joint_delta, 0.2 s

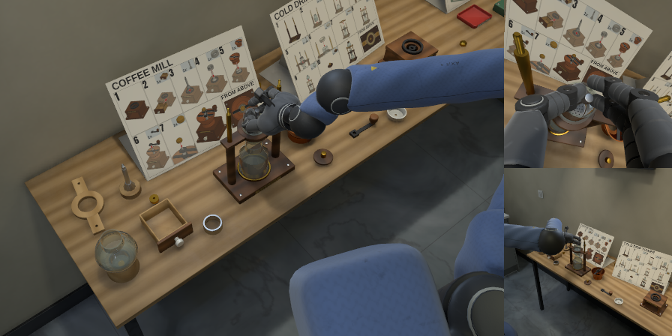R joints 102 72 -115 127 -41 -47 -162, 783 -428 1046, 79 -9 -61, 14 -94 32, 1, tips 0 -13 177, 15 8 176, -15 13 178. Torso joints 753. Base. Camera 51 143 2059, 47 -36 -81, -61 -79 0

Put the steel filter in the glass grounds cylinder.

R483503521502494498498499t500501500i500500500m500499500 T501 B500500500
